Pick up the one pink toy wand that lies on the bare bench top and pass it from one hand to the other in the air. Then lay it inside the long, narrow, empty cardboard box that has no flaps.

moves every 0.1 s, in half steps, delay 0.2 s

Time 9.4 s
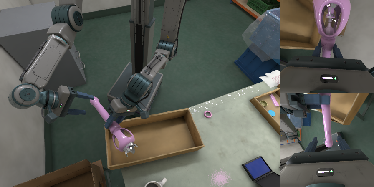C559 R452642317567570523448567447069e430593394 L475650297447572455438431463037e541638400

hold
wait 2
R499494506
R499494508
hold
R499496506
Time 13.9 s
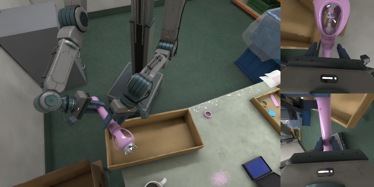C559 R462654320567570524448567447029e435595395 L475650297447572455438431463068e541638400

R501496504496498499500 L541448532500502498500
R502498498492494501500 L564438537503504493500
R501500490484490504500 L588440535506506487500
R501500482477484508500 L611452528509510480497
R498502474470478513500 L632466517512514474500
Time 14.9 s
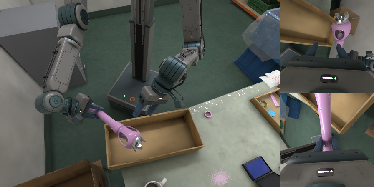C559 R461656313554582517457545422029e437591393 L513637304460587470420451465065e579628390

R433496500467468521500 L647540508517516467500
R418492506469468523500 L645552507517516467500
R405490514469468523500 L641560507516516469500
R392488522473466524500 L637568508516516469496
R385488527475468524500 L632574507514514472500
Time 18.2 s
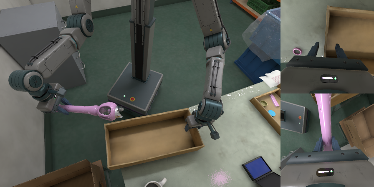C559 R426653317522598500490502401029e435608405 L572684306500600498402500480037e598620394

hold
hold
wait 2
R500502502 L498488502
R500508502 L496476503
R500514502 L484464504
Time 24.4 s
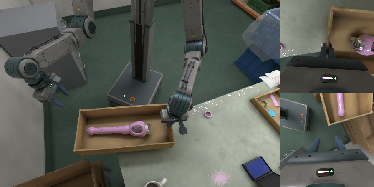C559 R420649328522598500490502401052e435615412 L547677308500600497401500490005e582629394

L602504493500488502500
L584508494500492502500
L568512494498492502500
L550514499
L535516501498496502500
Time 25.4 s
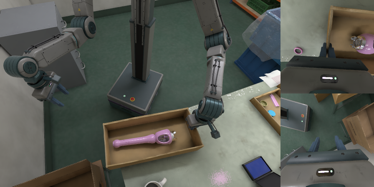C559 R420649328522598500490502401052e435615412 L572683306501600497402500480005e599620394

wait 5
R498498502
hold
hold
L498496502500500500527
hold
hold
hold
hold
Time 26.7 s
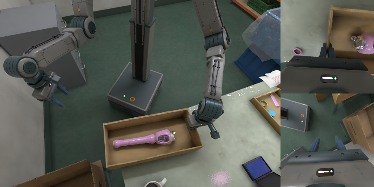C559 R420649328522598500490502401052e435615412 L572683306501600498402500480005e598620394

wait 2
R498498502
L500488502
L500468502
L499438506
L496406513
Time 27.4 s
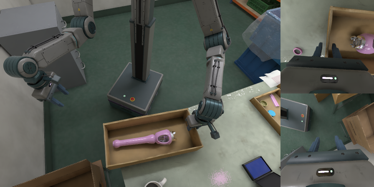C559 R420649328522598500490502401052e435615412 L572682306501600498402500480032e599619394

L494382525
L493368535
L492374540
L491392538
L492424529
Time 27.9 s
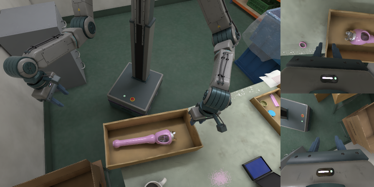C559 R420649328522598500490502401052e435615412 L572665309501600497402500480032e608613394

hold
L497480509
hold
hold
hold
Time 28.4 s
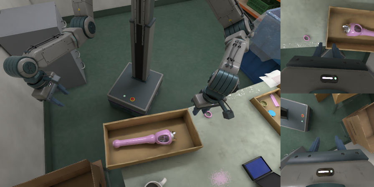C559 R420649328522598500490502401052e435615412 L570651314501600497402500480032e616604393

hold
hold
hold
hold
hold
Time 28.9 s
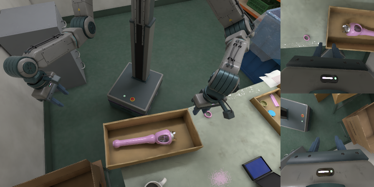C559 R420649328522598500490502401052e435615412 L571651314501600498402500480032e616604393

hold
hold
hold
hold
hold
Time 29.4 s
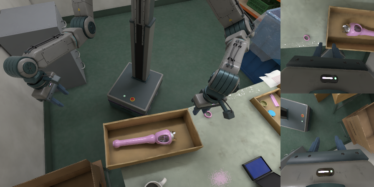C559 R420649328522598500490502401052e435615412 L571651314501600498402500480032e616604393

done
